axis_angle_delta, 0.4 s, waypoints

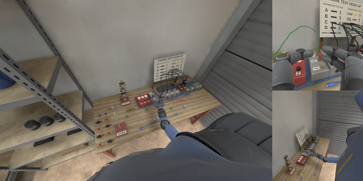R 666 -465 177, 96 -27 -11, -27 -96 0, 23, tips 0 -23 159, 15 22 160, -15 22 160. Base. Camera 125 -33 1011, 62 -21 -75, -33 -94 0

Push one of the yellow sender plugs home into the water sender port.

position: 1.0 7.3 6.0; rotation: 0.03 0.64 0.76 29.7; gripper: 2.2; thumb: 0.0 0.0 -0.1; index: 0.0 0.1 0.0; middle: 0.0 0.0 0.0
base: 0.0 0.0 0.0
